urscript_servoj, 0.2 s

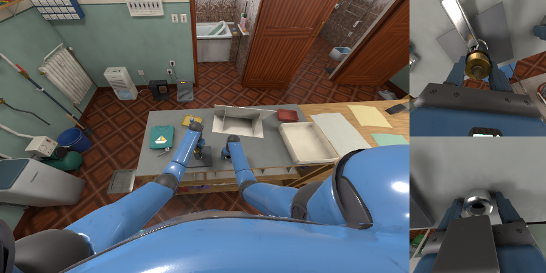R joints 5 12 69 0 -81 -5, 498 -250 17, 0 0 -100, 0 -100 0, 75. L joints -29 29 64 0 -93 168, 541 -35 128, 0 0 -100, -66 -76 0, 48. Torso joints 830. Base. Camera 101 -12 924, 55 -9 -83, -16 -99 0
servoj([0.0820, 0.2117, 1.1991, -0.0004, -1.4131, -0.0820]) # right
rq_move(50) # right
servoj([-0.4999, 0.4993, 1.1181, -0.0029, -1.6184, 2.9268]) # left
rq_move(125) # left
set_torso([0.830])
set_base([0.000, 0.000, 0.0000])

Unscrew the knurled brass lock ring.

servoj([-0.4994, 0.5002, 1.1209, -0.0027, -1.6224, 2.9253]) # left
rq_move(98) # left
set_base([0.000, 0.000, -0.0003])
